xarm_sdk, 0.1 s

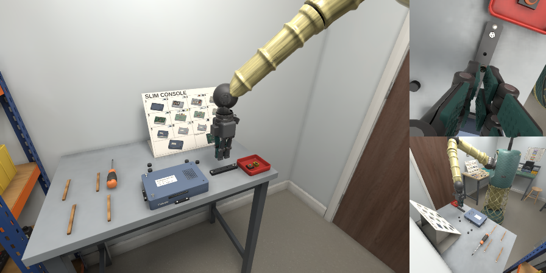R 676 -429 81, 0 0 -100, -92 40 0, 8. Base. Camera 329 110 472, 57 -70 -44, -77 -63 1
arm.set_servo_cartesian([676.4, -428.6, 81.3, 179.9, -0.1, -113.3])
arm.set_gripper_position(59)
base.move(0.0, 0.0, 0.0)

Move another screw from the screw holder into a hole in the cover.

arm.set_servo_cartesian([704.0, -394.1, 96.8, 179.9, -0.6, -108.8])
arm.set_gripper_position(40)
